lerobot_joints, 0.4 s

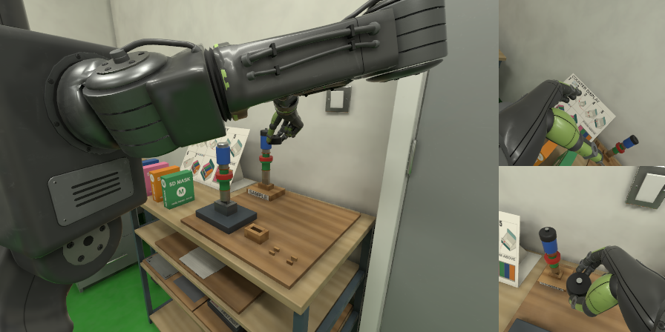R joints 118 60 -118 110 -113 46 -85, 555 -219 1080, 19 48 -86, 93 -36 1, 39, tips 15 20 124, 24 74 125, 6 74 125, -10 43 56, -22 42 51. L joints 10 47 34 135 69 -71 85, 429 298 1220, 53 -81 -25, -84 -54 -3, 96, tips 15 12 123, 21 -106 124, 4 -106 125, -13 -107 122, -28 -104 102. Torso joints 444. Base. Camera -175 -440 1213, 88 38 -29, 39 -92 -1
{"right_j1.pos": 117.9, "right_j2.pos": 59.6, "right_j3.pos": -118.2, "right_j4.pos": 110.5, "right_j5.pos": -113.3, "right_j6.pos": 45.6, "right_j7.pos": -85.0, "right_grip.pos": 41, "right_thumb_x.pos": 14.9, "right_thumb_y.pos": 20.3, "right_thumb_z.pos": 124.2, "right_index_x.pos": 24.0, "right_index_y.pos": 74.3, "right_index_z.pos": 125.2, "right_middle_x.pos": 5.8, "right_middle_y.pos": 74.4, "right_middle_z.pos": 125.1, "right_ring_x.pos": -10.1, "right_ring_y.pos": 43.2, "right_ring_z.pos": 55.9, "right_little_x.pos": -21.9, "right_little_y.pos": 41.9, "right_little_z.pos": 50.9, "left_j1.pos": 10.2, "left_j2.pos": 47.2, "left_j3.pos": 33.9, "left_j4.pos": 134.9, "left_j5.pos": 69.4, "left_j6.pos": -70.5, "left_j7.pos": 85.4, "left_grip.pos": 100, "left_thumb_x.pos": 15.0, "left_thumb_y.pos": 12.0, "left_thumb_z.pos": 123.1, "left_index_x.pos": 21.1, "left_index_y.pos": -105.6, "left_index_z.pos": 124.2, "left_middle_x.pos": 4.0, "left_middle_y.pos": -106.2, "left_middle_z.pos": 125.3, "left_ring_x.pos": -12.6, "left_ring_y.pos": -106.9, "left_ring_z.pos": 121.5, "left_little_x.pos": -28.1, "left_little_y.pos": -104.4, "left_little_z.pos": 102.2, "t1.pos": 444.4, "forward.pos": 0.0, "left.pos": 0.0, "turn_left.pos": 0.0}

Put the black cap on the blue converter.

{"right_j1.pos": 123.5, "right_j2.pos": 54.1, "right_j3.pos": -112.9, "right_j4.pos": 120.3, "right_j5.pos": -111.8, "right_j6.pos": 57.0, "right_j7.pos": -72.7, "right_grip.pos": 25, "right_thumb_x.pos": 17.9, "right_thumb_y.pos": 48.3, "right_thumb_z.pos": 116.3, "right_index_x.pos": 21.6, "right_index_y.pos": 59.3, "right_index_z.pos": 122.2, "right_middle_x.pos": 5.8, "right_middle_y.pos": 61.3, "right_middle_z.pos": 121.0, "right_ring_x.pos": -10.2, "right_ring_y.pos": 43.5, "right_ring_z.pos": 55.7, "right_little_x.pos": -21.5, "right_little_y.pos": 41.9, "right_little_z.pos": 51.0, "left_j1.pos": 10.4, "left_j2.pos": 47.3, "left_j3.pos": 33.8, "left_j4.pos": 134.9, "left_j5.pos": 69.4, "left_j6.pos": -70.6, "left_j7.pos": 85.6, "left_grip.pos": 100, "left_thumb_x.pos": 15.0, "left_thumb_y.pos": 11.9, "left_thumb_z.pos": 123.1, "left_index_x.pos": 21.1, "left_index_y.pos": -105.6, "left_index_z.pos": 124.2, "left_middle_x.pos": 4.0, "left_middle_y.pos": -106.2, "left_middle_z.pos": 125.3, "left_ring_x.pos": -12.6, "left_ring_y.pos": -106.9, "left_ring_z.pos": 121.5, "left_little_x.pos": -28.2, "left_little_y.pos": -104.4, "left_little_z.pos": 102.2, "t1.pos": 443.7, "forward.pos": 0.0, "left.pos": 0.0, "turn_left.pos": 0.0}
